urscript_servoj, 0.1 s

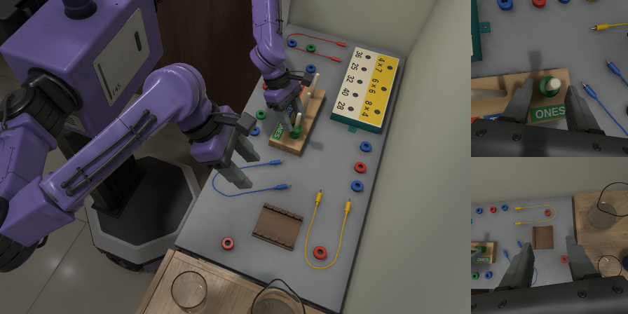R joints 114 59 97 116 53 106 17, 519 -203 355, 56 7 -83, 12 -99 0, 48. L joints 120 42 45 118 54 48 55, 536 141 91, 49 -17 -85, -32 -95 0, 48. Torso joints 721. Camera 629 -547 974, -19 49 -85, 93 38 1
servoj([1.9881, 1.0265, 1.6884, 2.0178, 0.9287, 1.8473, 0.3017]) # right
rq_move(126) # right
servoj([2.1005, 0.7365, 0.7813, 2.0576, 0.9388, 0.8431, 0.9545]) # left
rq_move(126) # left
set_torso([0.721])

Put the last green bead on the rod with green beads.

servoj([1.9883, 1.0256, 1.6880, 2.0170, 0.9282, 1.8476, 0.3017]) # right
servoj([2.1785, 0.8524, 0.7166, 2.2272, 0.8607, 0.9024, 0.9926]) # left
